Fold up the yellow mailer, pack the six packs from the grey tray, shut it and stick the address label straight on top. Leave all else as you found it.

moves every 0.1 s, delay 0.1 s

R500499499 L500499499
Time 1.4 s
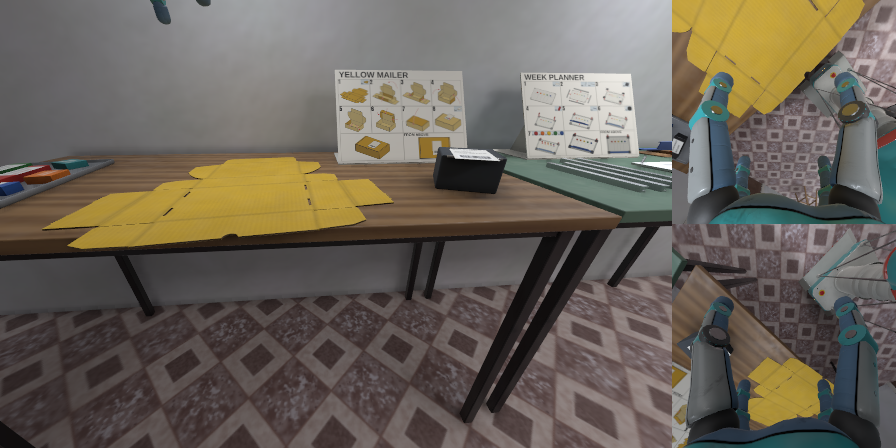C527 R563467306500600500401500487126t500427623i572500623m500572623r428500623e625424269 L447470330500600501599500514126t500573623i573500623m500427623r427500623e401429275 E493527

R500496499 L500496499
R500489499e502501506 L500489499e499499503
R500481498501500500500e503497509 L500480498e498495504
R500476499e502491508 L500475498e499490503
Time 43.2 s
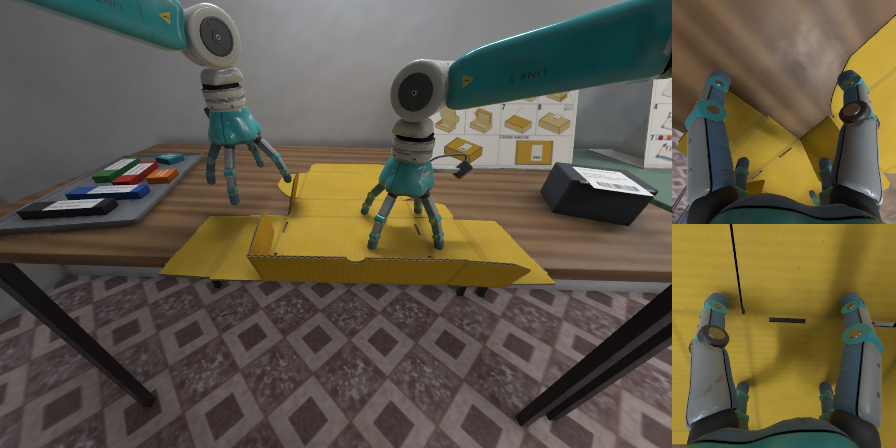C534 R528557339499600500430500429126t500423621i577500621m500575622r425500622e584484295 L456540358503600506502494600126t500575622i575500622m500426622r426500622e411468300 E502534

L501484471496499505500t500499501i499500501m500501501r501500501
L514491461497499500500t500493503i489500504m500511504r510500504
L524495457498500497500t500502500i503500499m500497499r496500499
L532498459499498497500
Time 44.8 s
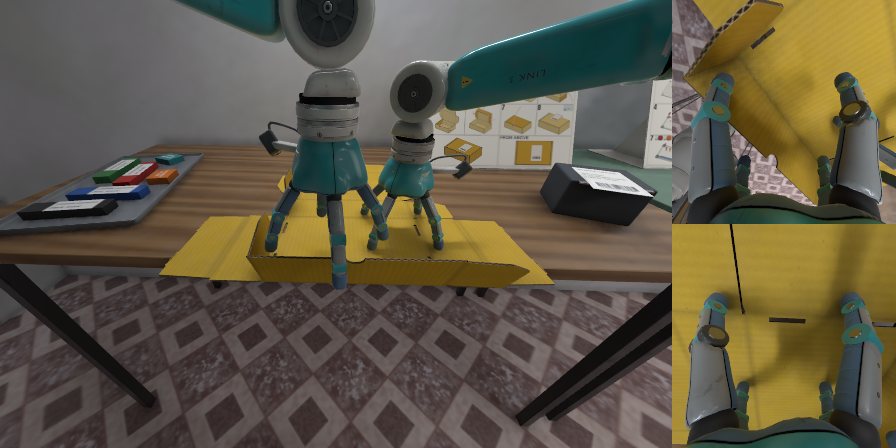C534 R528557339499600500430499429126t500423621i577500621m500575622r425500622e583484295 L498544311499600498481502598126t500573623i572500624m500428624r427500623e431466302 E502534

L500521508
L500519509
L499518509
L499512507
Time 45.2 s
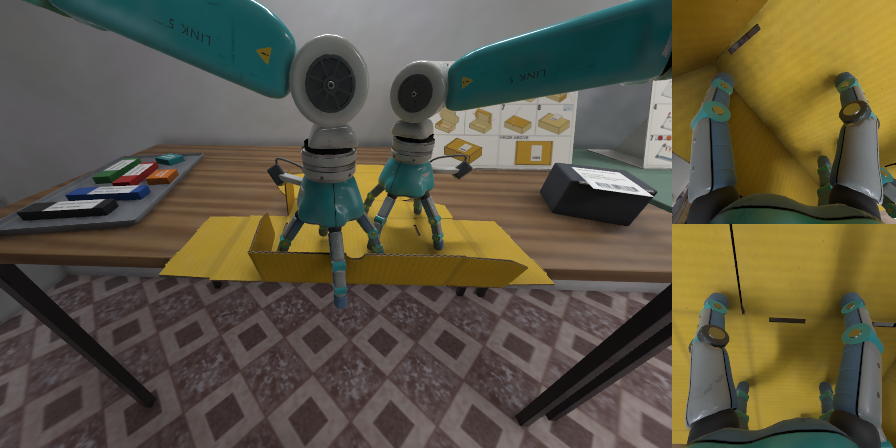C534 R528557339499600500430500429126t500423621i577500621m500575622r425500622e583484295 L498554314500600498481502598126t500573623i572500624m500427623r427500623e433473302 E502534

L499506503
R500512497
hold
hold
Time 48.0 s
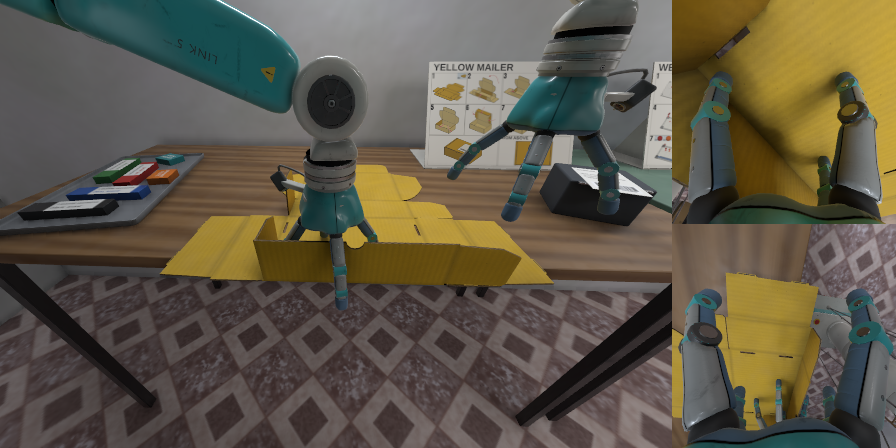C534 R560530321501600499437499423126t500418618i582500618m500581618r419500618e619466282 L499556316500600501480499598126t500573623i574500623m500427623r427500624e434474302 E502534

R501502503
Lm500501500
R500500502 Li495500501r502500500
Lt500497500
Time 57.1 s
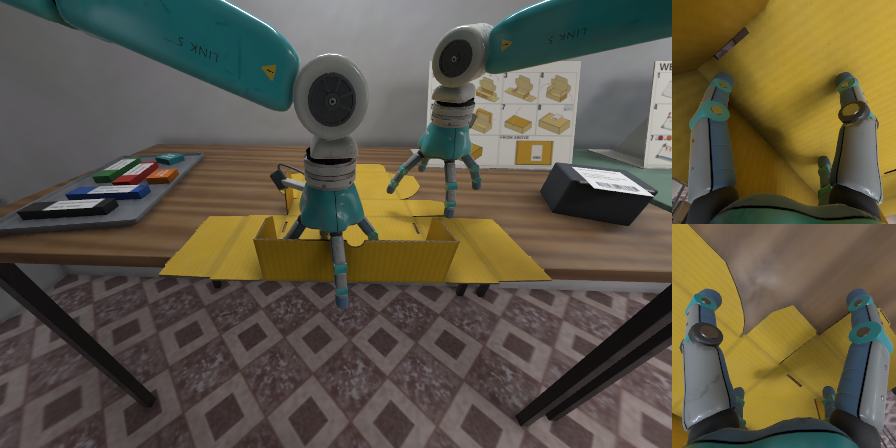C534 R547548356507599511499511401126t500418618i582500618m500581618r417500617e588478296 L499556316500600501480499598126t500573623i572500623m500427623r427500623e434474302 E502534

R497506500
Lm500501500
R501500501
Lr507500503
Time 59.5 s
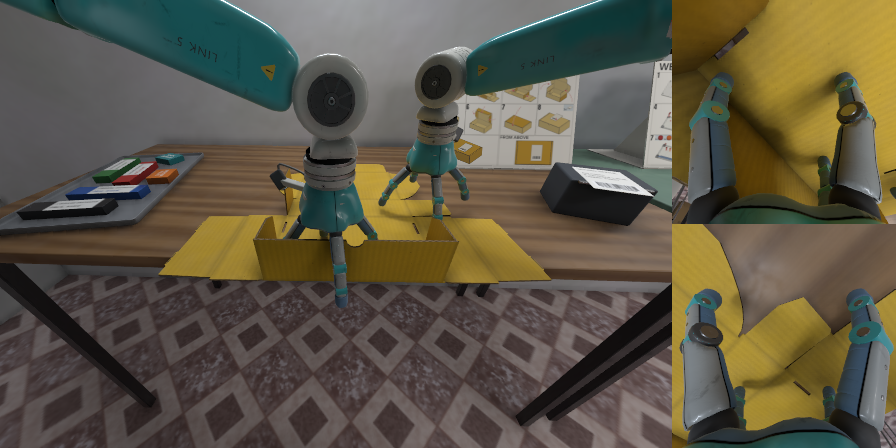C534 R544553356508599511499511401126t500419618i582500618m500581618r418500618e584481296 L498556316500600501480499598126t500573624i573500623m500429623r427500623e434474302 E502534

R512458502499499500500 Lt500497501
R526460502497499500500 Lm500499500
R539473502495500500500
R546487502495500500500
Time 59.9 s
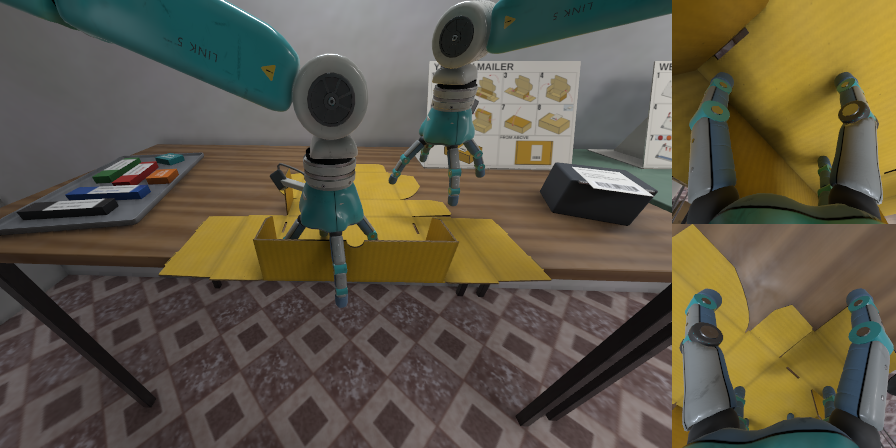C534 R550539357508599509500509400126t500419618i582500618m500581618r418500618e590473296 L498556316500600501480499598126t500573623i573500623m500428623r427500623e434474302 E502534

R546498502495500501500
R542513500496500503500
R537525500497500504500
R535530501498500504500
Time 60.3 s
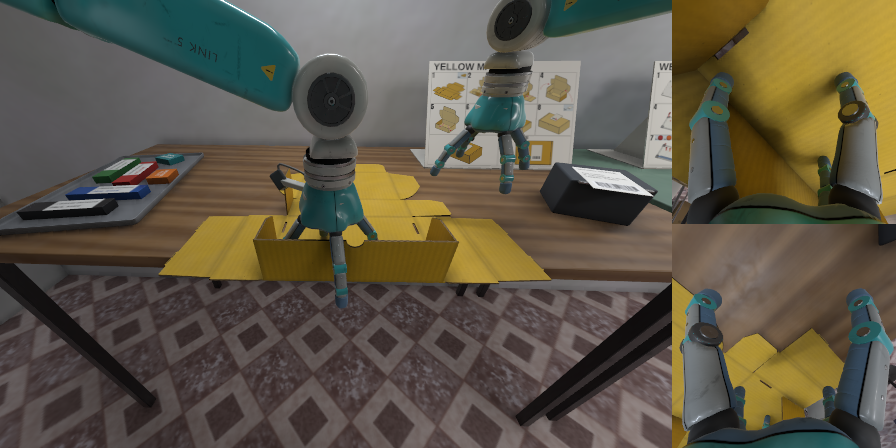C534 R570538357506600503500503400126t500419618i582500618m500581618r418500618e600472292 L498556316500600501480499598126t500573623i573500623m500427623r427500623e434474302 E502534

R532530502499500503500
R524530501499500499500 Lr507500502
R512528500499500494500 Lm500501501
R496517501
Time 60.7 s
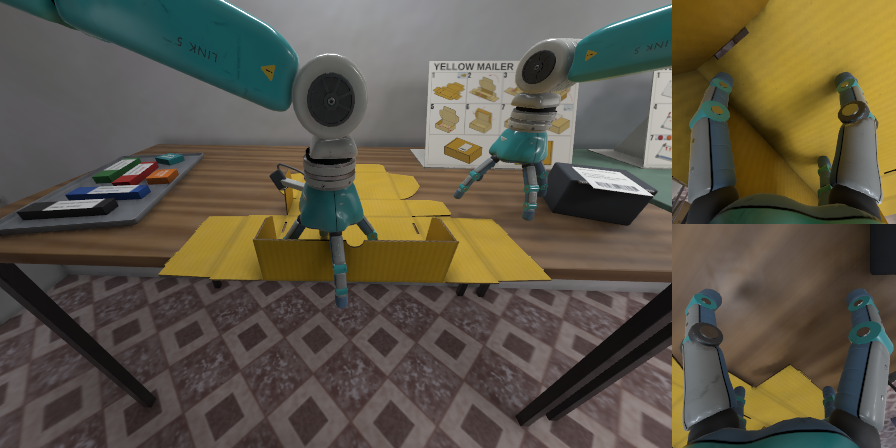C534 R583552357503600500500500400126t500419618i582500618m500581618r418500618e603480290 L498556316500600501480499598126t500573623i573500623m500427623r427500623e434474302 E502534

R484504501500500500500 Li492500503
R481496501501500507500
R481492501500500512500
R480489501500500516500r495500497
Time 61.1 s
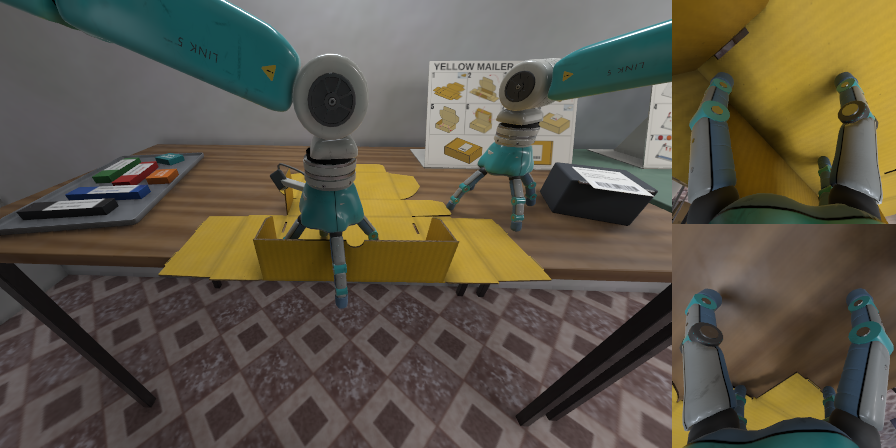C534 R579556357502600500500500400126t500419618i582500618m500581618r423500620e600482291 L498556316500600501480499598126t500573623i573500623m500427623r427500623e434474302 E502534

R476486501501499518500r489500494
R471484500502499513500r481500491
R464482500503499505500r473500489
R457484499504499496500r467500486 Lr507500503
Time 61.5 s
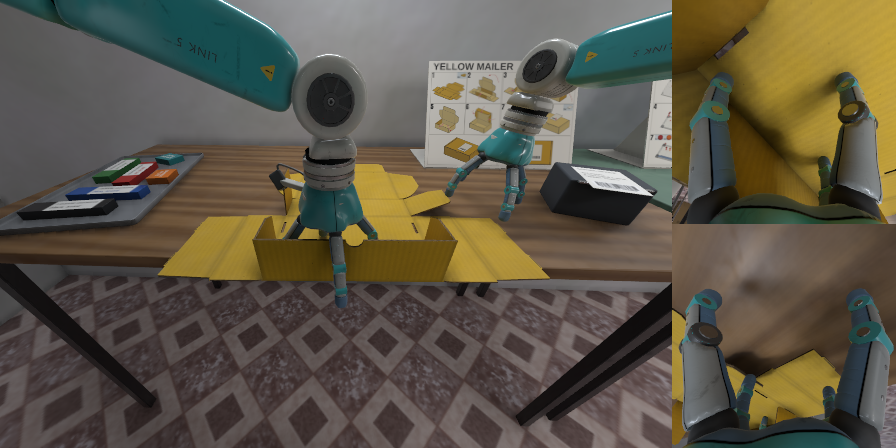C534 R571550357481598502499502400126t500419618i582500618m500581618r440500625e604482289 L498556316500600501479499598126t500573623i573500623m500427623r427500623e433474302 E502534

R462486500505501488500r493500497
R461495500505501483500r504500502
R462505500504502481500
R469518500502501487500
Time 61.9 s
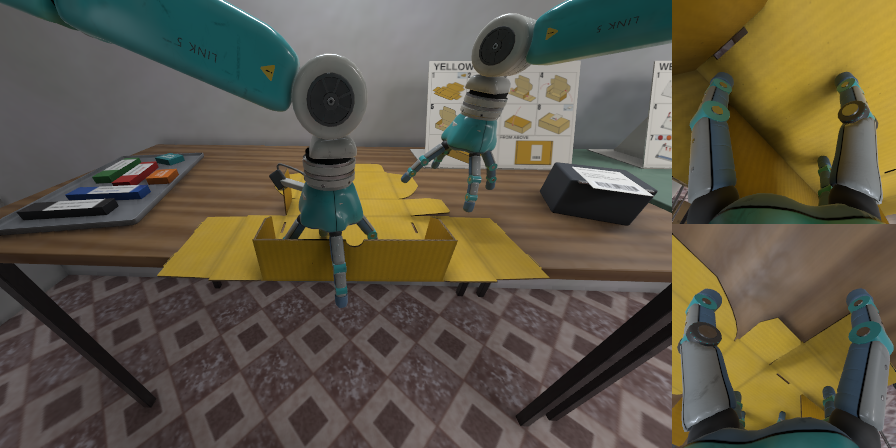C534 R553545357496600509500509400126t500418618i582500618m500581618r413500615e596477294 L498556316500600501479499598126t500573623i573500623m500427623r428500623e434474302 E502534

R479525501
R490519500500500499500
Lm500500499
hold
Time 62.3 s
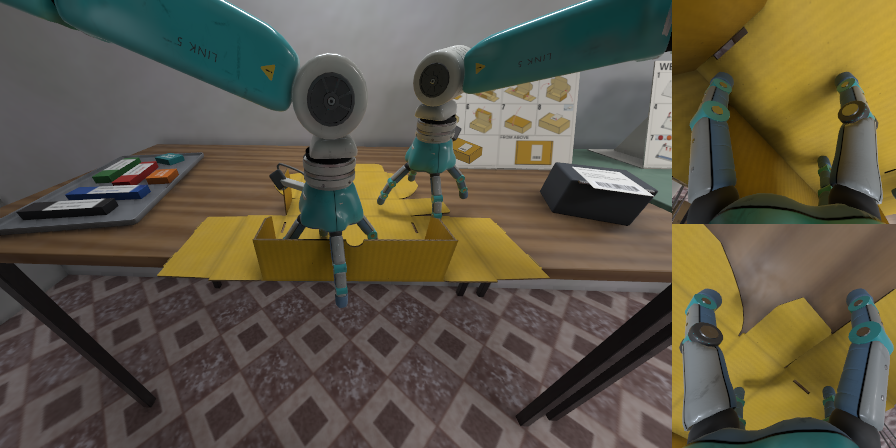C534 R544553357508599511500511401126t500419618i582500618m500581618r417500617e583481296 L498556316500600501479499598126t500573623i573500623m500427623r428500623e434474302 E502534

hold
R500500501
hold
hold
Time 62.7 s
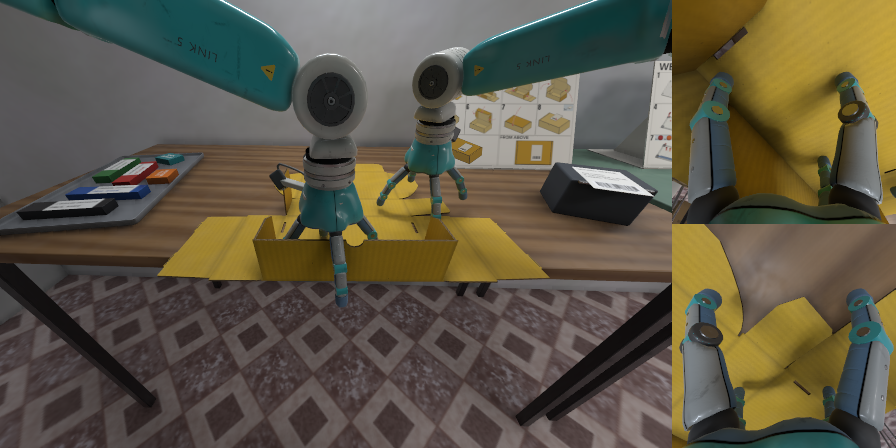C534 R544553357508599511500511401126t500418618i582500618m500581618r418500617e583481296 L498556316500600501479499598126t500573623i573500623m500428623r427500623e434474302 E502534

Li492500502
hold
hold
Li492500503m500499501r506500503
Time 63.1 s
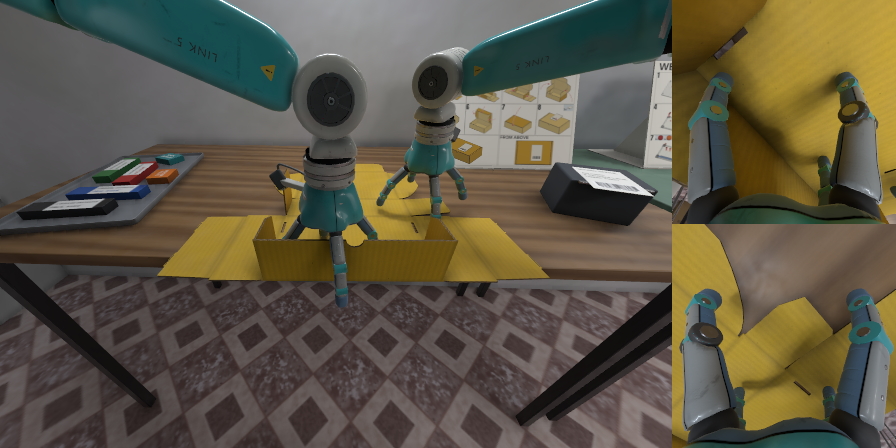C534 R544553357508599511500511401126t500418618i582500618m500581618r418500617e583481296 L498556316500600501479499598126t500573623i573500623m500427622r427500623e434474302 E502534

hold
Lm500500501
Lr506500502
Lm500502501
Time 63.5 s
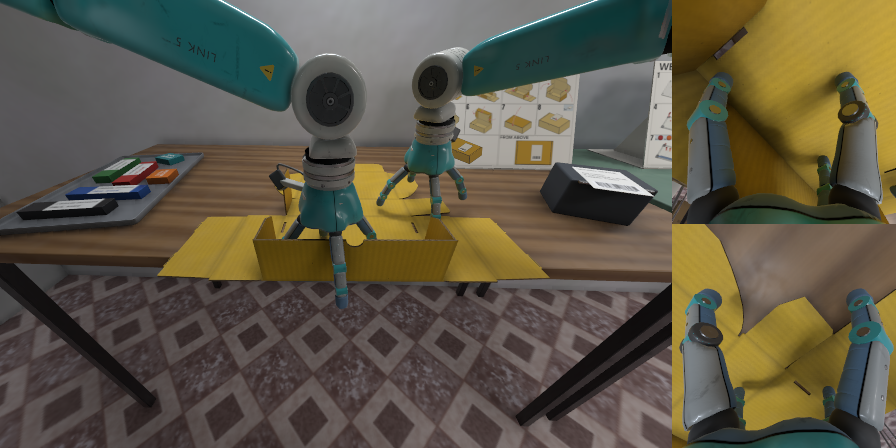C534 R544553357508599511500511401126t500418618i582500618m500581618r418500617e583481296 L498556316500600501479499598126t500573623i573500623m500426623r428500624e434474302 E502534

hold
hold
R505476501 Lm500501500r506500502
R512455502499499500500
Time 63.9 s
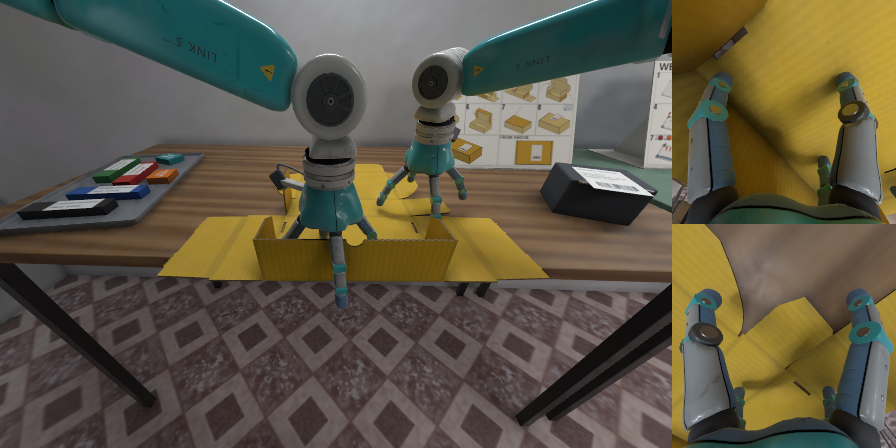C534 R544553357508599511500511401126t500419618i582500618m500581618r418500617e583481296 L498556316500600501479499598126t500573623i573500623m500427624r427500623e434474302 E502534

R526457503498499500500 Lt500497501
R539473502495500500500 Li492500504m500500499r506500502
R546487502494500501500
R546500502495500502500
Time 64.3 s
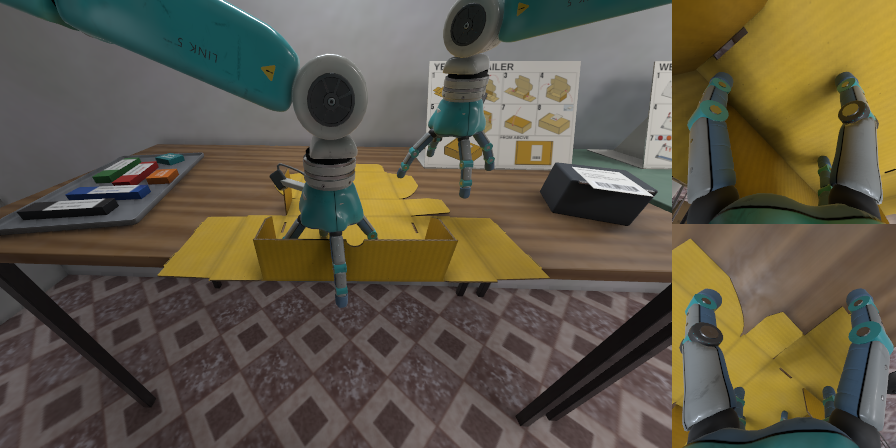C534 R555537357508599508501507400126t500419618i582500618m500581618r418500617e592471295 L498556316500600501479499598126t500573623i573500623m500428624r427500623e434474302 E502534

R543514501496500503500
R538524501498500505500
R535529501498500505500 Lm500499500
R533529501498500504500 Lt500496502i492500502
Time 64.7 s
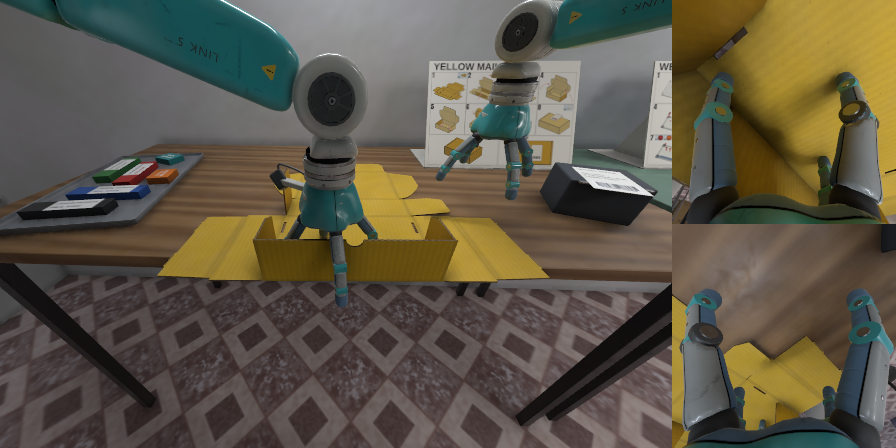C534 R573542357503600502501502400126t500419618i582500618m500581618r418500617e601474292 L498556316500600500479500598126t500573623i573500624m500428623r427500623e434474302 E502534

R524530501499500498500
R512528501500500492500
R495517501
R483505501500500499500
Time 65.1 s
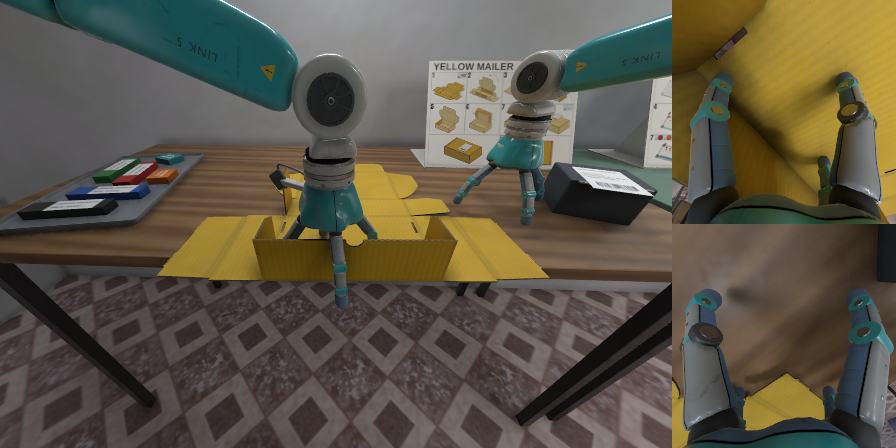C534 R583555358505600500501500400126t500419618i582500618m500581618r418500617e600481291 L498556316500600501479499598126t500573623i573500623m500427623r427500623e434474302 E502534

R480496501500500506500
R482492501500500513500
R480489500500500517500
R476486500500500518500r489500495 Lm500501501
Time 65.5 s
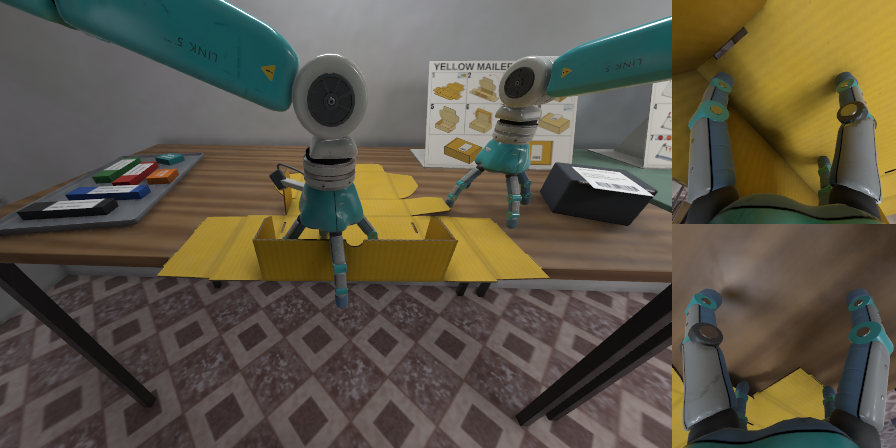C534 R577555358498600500501500400126t500419618i582500618m500581618r428500622e599482291 L498556316500600501479499598126t500573623i573500623m500427623r427500623e434474302 E502534

R470484500501499513500r482500492 Lt500497501
R464483500503499505500r475500489
R464482500505500495500r484500491
R463485500506501488500r490500493
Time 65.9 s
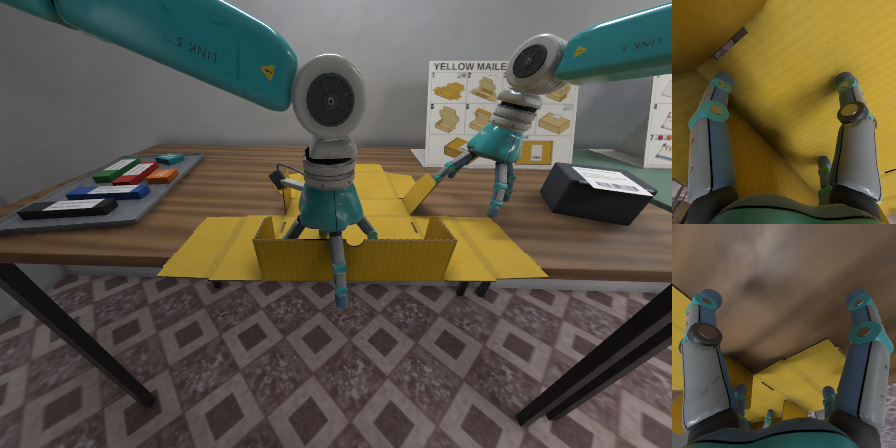C534 R565548358480598502501503400126t500419618i582500618m500581618r419500618e602481290 L498556316500600501479499598126t500573623i573500623m500427623r427500623e434474302 E502534

R461495499505501483500
R461505499504502482500r497500498
R469518500502501487500r500500499
R479526501r502500501 Lr506500502
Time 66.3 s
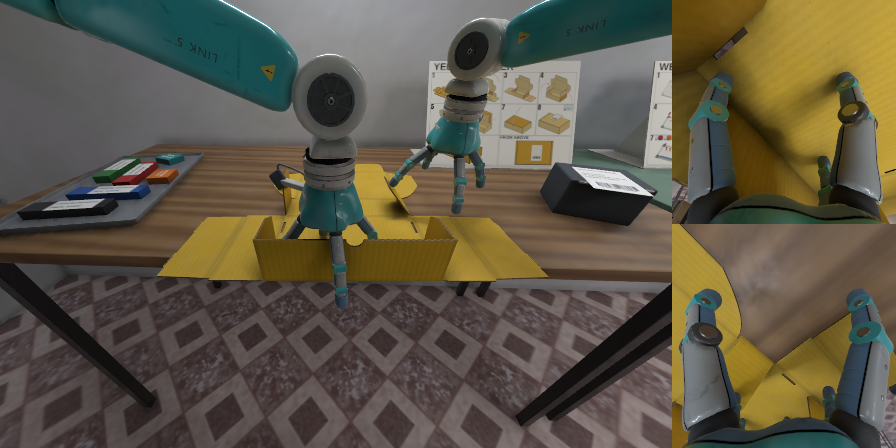C534 R549546357503599510501510401126t500418618i582500618m500581618r410500613e590477295 L498556316500600501479499598126t500573623i573500623m500427624r427500623e434474302 E502534

R490519500500500499500r504500503
R497506500r505500504
Rr506500504 Lm500500499
Rr506500504
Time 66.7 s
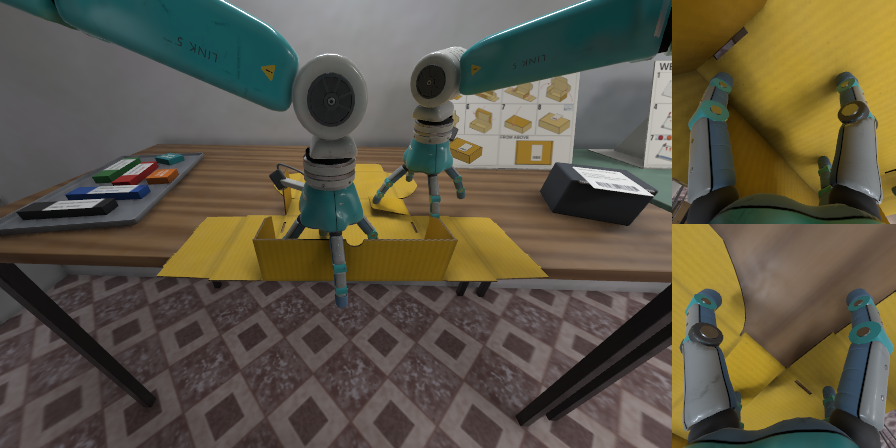C534 R543553357508599511501511401126t500418618i582500618m500581618r412500614e582480296 L498556316500600501479499598126t500573623i573500623m500427624r427500623e434474302 E502534

Rr506500503 Lr506500503
Rr505500503
Rr504500502
Rr503500502
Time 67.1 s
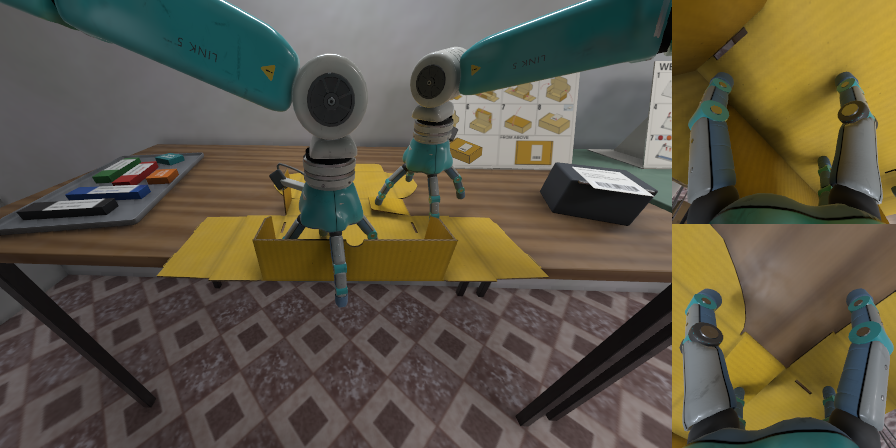C534 R543553357508599511501511401126t500419618i582500618m500581618r418500617e582481296 L498556316500600501479499598126t500573623i573500623m500428623r427500623e434474302 E502534

hold
Lt500497501
hold
Rr501500500 Lm500500501
hold
Lr505500502
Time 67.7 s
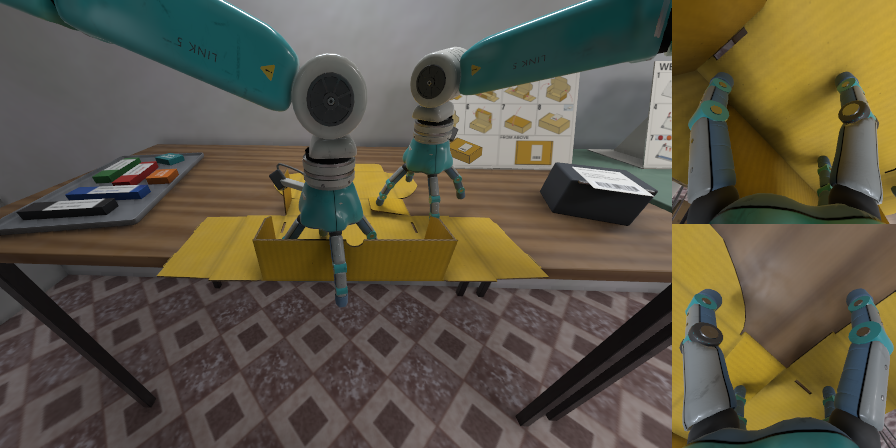C534 R543553357508599511502511401126t500419618i582500618m500581618r420500619e582481296 L498556316500600500479500598126t500573623i573500623m500427623r427500623e434474302 E502534

hold
Rr499500500
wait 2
R505488501497505502500t500507505i491500505m500492505r508500505 Lr505500501
R511475502495509504500t500511505i488500505m500488505r513500504
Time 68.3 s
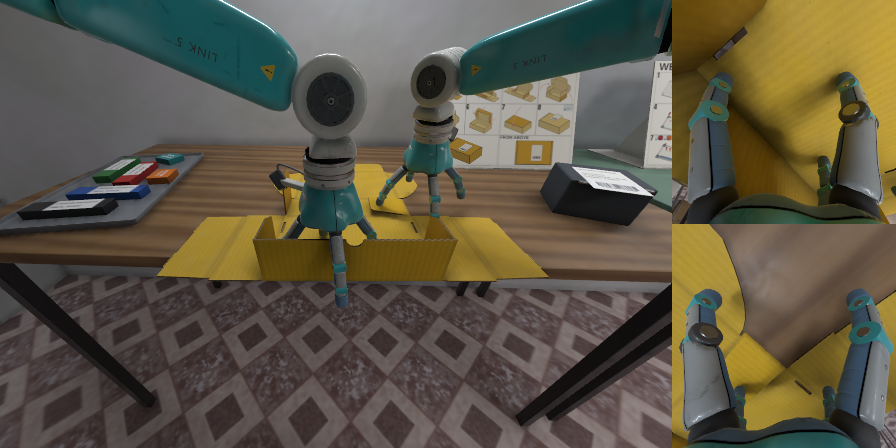C534 R543553357507599510501510400126t500419618i582500618m500581618r419500619e582480296 L498556316500600500479500598126t500573623i573500623m500427623r427500623e434474302 E502534

R513470504494510505500t500511504i488500504m500488504r514500504 Lm500501500
R510470503494512505500t500509502i490500502m500488502r512500502
R500473501496518504500i487500501m500487501r512500501
R492477500499523502500i487500500m500487500r512500500 Li493500503
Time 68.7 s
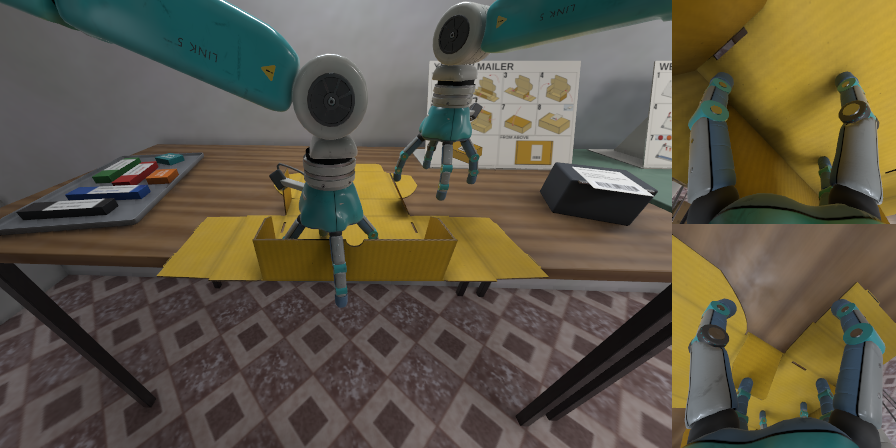C534 R547540358501600501482501402122t500432623i568500623m500567623r434500623e585475297 L498556316500600501479499598126t500573623i573500623m500428623r427500623e434474302 E502534

R486481500501526501500t500503500i487500500m500488500r511500500
R484488500502527500500t500509500i488500500m500488500r511500500 Lr506500503
R482495500504527501500t500510500i487500500m500488500r512500500
R482501500505525501500t500510500i487500500m500488500r512500500 Lt500496502m500499500
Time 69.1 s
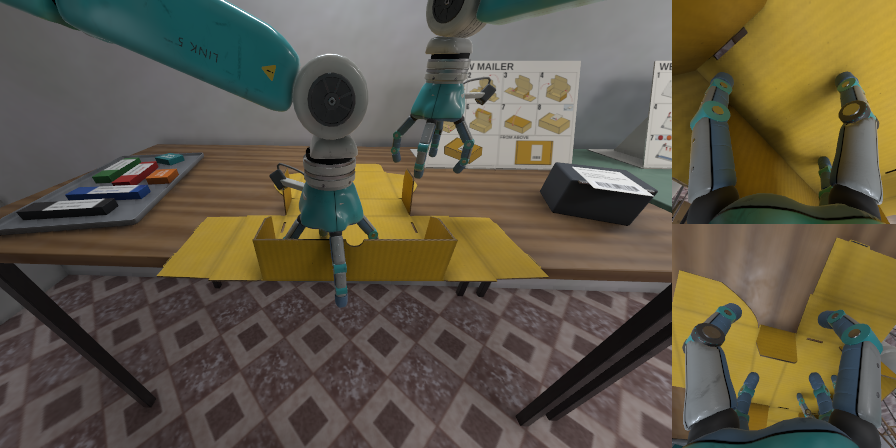C534 R541533357500600503445502416101t500438623i553500623m500552623r448500623e583471297 L498556316500600501479499598126t500573623i573500623m500428623r427500623e434474302 E502534

R489503501504515501500t500509500i488500500m500488500r511500500
R496501501501505500500t500509500i488500500m500488500r512500500
R501500501500501500500t500510500i488500500m500488500r512500500 Lm500500499
Rt500510500i495500500m500495500r505500500
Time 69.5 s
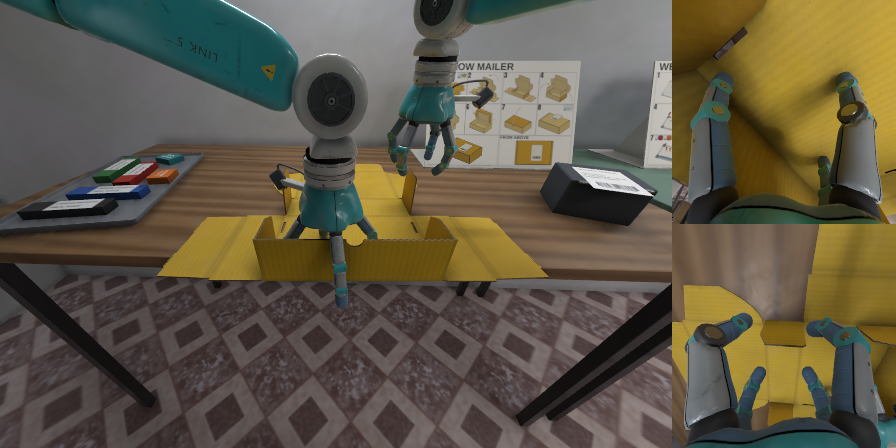C534 R537534358500600507430505429076t500450623i539500623m500539623r461500623e582471298 L498556316500600501479499598126t500573623i573500623m500427623r427500623e434474302 E502534

Rt500510500i495500500m500495500r505500500
Rt500512500
Rt500503500i498500500 Lt500497501
R500501500t500509498i485500496m500485496r515500496 Lm500500501
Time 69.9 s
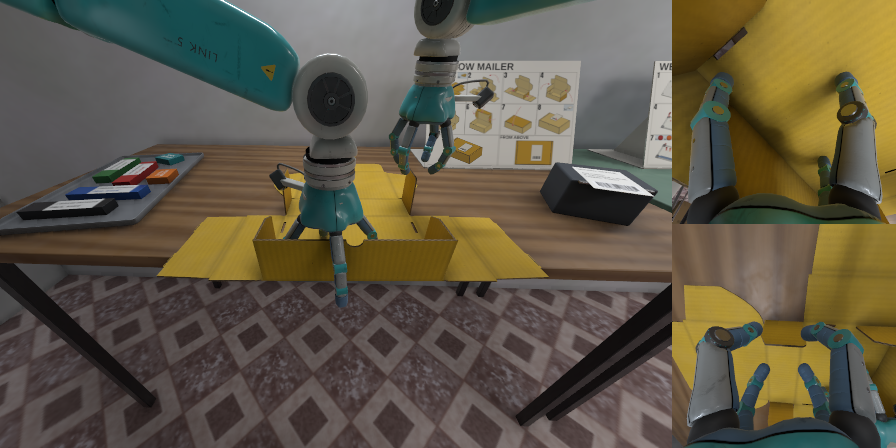C534 R537534358500600507430505428057t500463624i533500623m500533623r467500623e582471297 L498556316500600501479499598126t500573623i573500623m500427622r427500623e434474302 E502534

R500510500t500504500i499500500m500499500r501500500
R500519501t500509498i491500497m500491497r510500497
R500523501t500501501i506500502m500506502r494500502
R500522501m500505501r495500501
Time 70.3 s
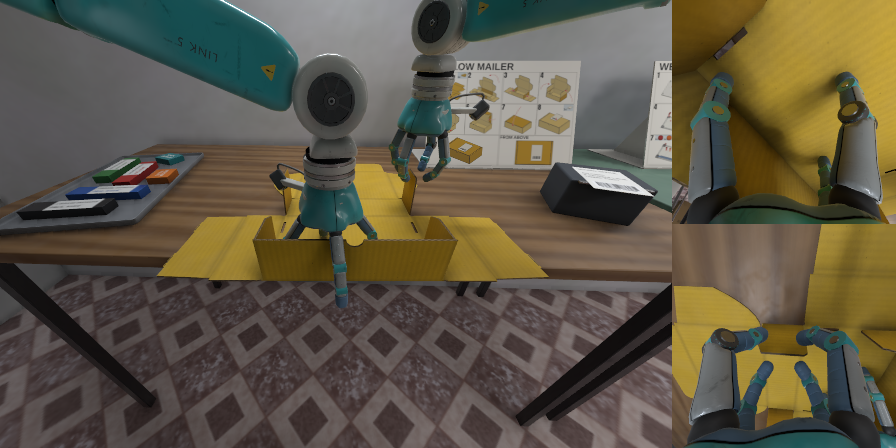C534 R537539358500600507430505428043t500470622i526500621m500526622r475500622e581474297 L498556316500600500479499598126t500573623i573500623m500426623r427500623e434474302 E502534

R500514500t500498501 Lm500501500
hold
Lm500501500
Li493500502
Rt500505500i495500500m500496500r504500500
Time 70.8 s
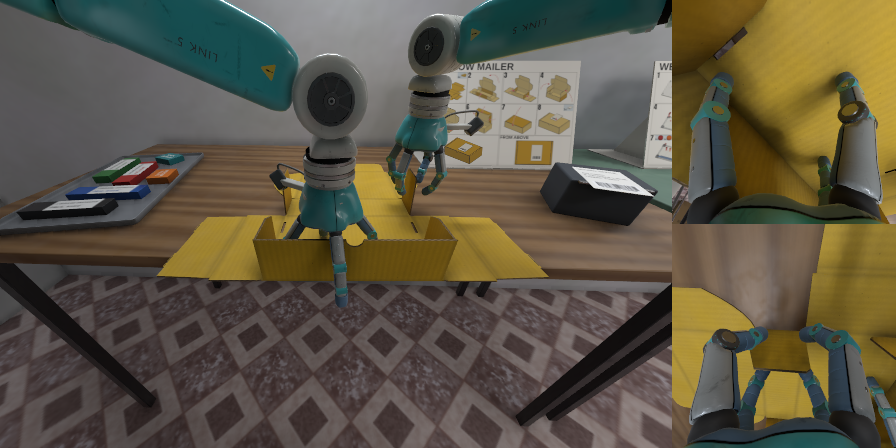C534 R537544357500600507430505428050t500468623i531500623m500531623r469500623e580477297 L498556316500600500479499598126t500573623i573500623m500428623r427500623e434474302 E502534

Rr505500500
Rt500506500i494500500m500495500r505500500
Rt500506500i494500500m500495500r505500500
Rt500505500i494500500m500495500r505500500
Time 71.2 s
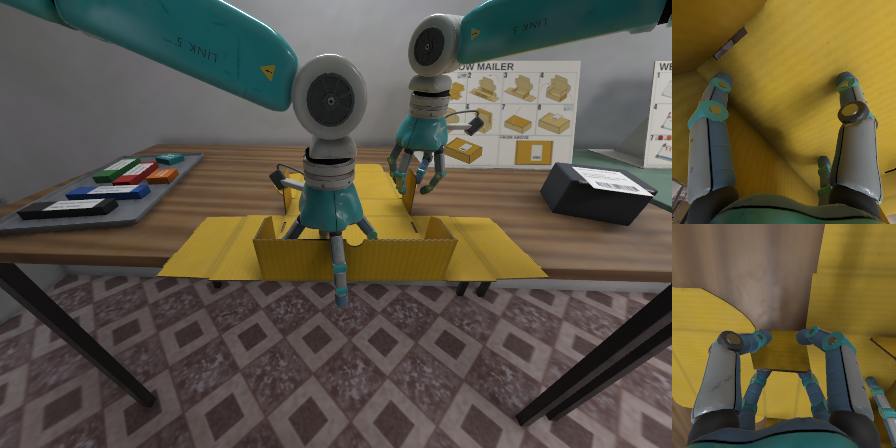C534 R537544357500600507430505428040t500474623i526500623m500527623r473500623e580477297 L498556316500600501479499598126t500573623i573500623m500428623r427500623e434474302 E502534

Rt500505500i494500500m500495500r505500500
Rt500505500i494500500m500495500r505500500 Lt500497501
Rt500505500i494500500m500495500r505500500 Li493500503
Rt500505500i494500500m500495500r505500500
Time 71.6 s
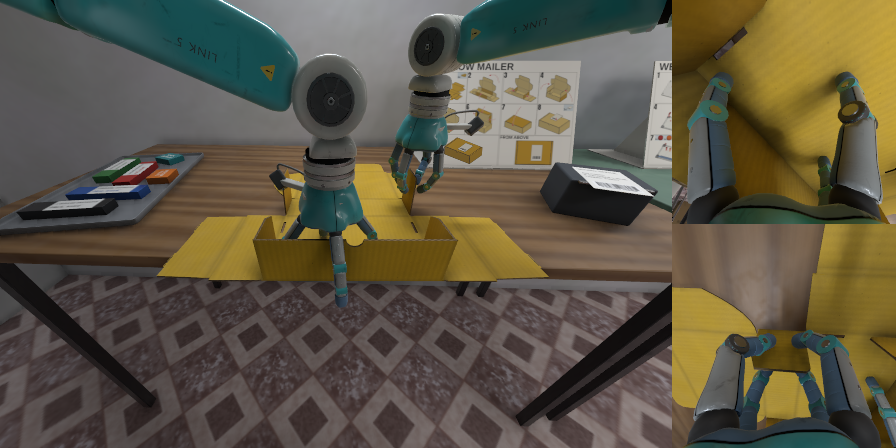C534 R537544357500600507430505428029t500480623i520500624m500522623r478500623e580477297 L498556316500600501479499598126t500573623i573500623m500428623r427500623e434474302 E502534

Rt500505500i494500500m500495500r505500500
Rt500505500i494500500m500495500r505500500 Lm500499500
Rt500505500i494500500m500495500r505500500
Rt500505500i494500499m500495500r506500500
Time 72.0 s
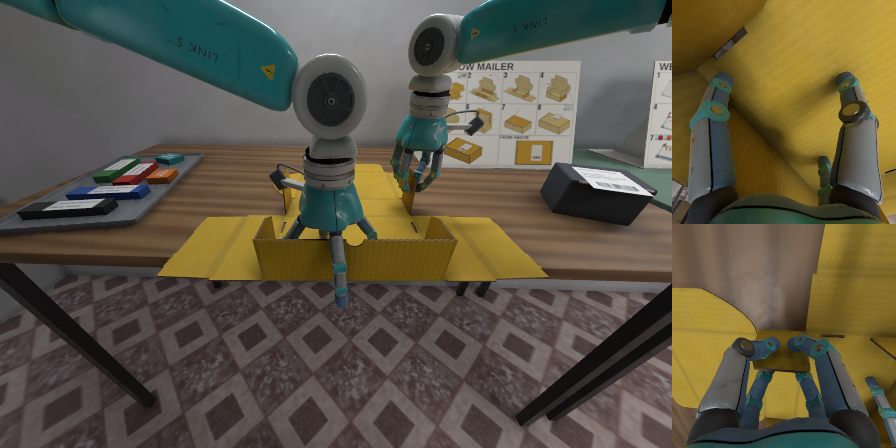C534 R537544357500600507430505428017t500486623i513500624m500516623r484500623e580477297 L498556316500600500479500598126t500573623i573500623m500427623r427500623e434474302 E502534

Rt500505500i493500499m500495500r506500500 Lr506500502
Rt500505500i494500500m500495500r506500500
Rt500506500i494500500m500495500r506500500 Lm500501501
Rt500502499i498500499m500498499r503500499
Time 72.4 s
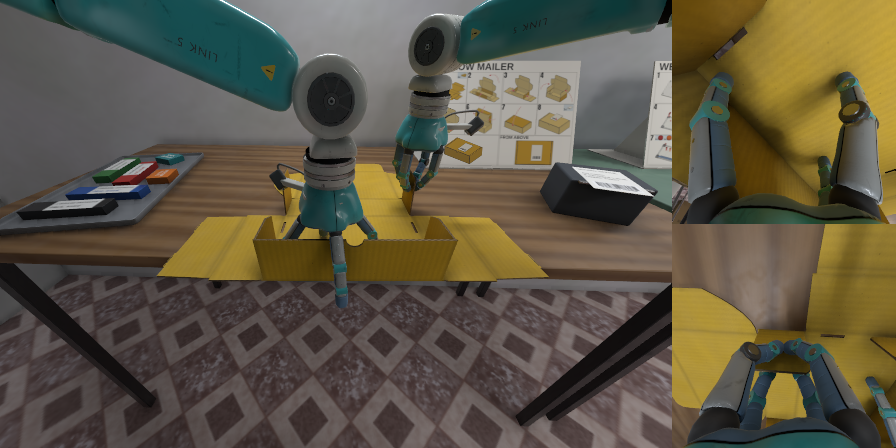C534 R537544357500600507430505428008t500491624i508500624m500512624r489500624e580477297 L498556316500600500479500598126t500573623i573500623m500426623r427500623e434474302 E502534

Rt500504497i492500495m500493496r508500495
Rt500508494i487500491m500488493r513500492
Rt500510494i485500490m500486492r515500491 Lm500501500
Rm500488493r513500492 Lt500496501
hold
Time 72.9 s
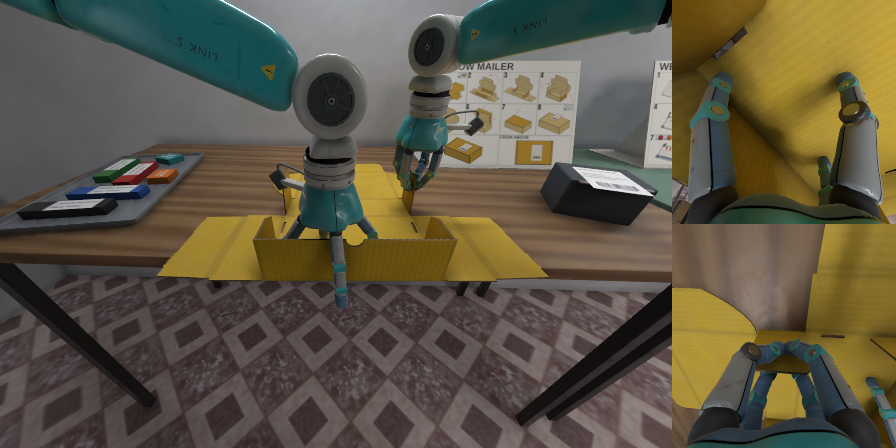C534 R537544357500600507430505428004t500492623i507500623m500510623r491500623e580477297 L498556316500600500479499598126t500573623i573500623m500428624r427500623e434474302 E502534

R500499500501500500500i486500492
R501497495509500500500t500508495r512500493 Lt500496502m500500499
R501496489517500500500
R501496486521500501500
R500498484522500501500
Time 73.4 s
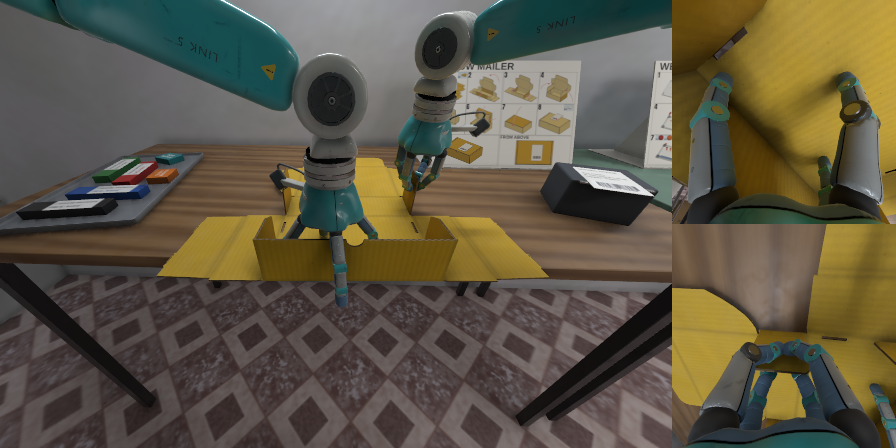C534 R538544356501598521430515430004t500492623i507500623m500510622r491500623e588475296 L498556316500600500479500598126t500573623i573500623m500428623r427500623e434474302 E502534

R499499483522499501500 Lt500495502
R499500483522499500500
R499501483519500501500
R499502483515500501500t500509495m501490494
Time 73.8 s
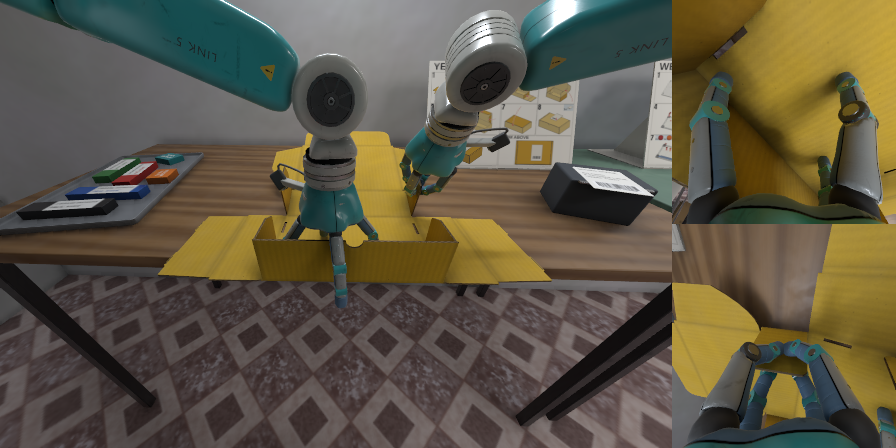C534 R538543350500585553431538439004t500492623i507500623m500509622r491500623e600475292 L498556316500600501480499598126t500573623i573500623m500428623r427500623e434474302 E502534

R499504484508500500500
R499505485502500500500 Lm500499500
R500507486e501503499 Lt500495502
R500508486 Li492500503m500499501
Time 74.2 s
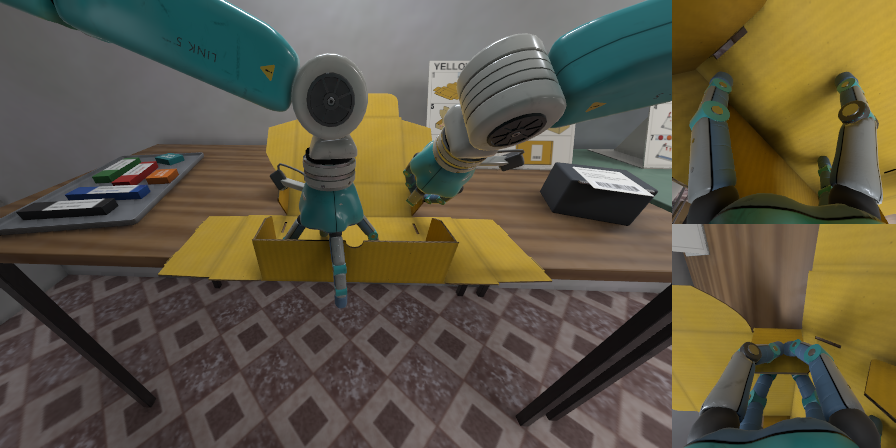C534 R538543345499576565430546445004t500492623i507500623m500510622r491500623e604479290 L498556316500600501481499598126t500573623i573500623m500427623r427500623e434474302 E502534

R500510487 Lm500500501
R500512487 Lm500501501
R500513489i486499491m501490494r511499494
R500514490
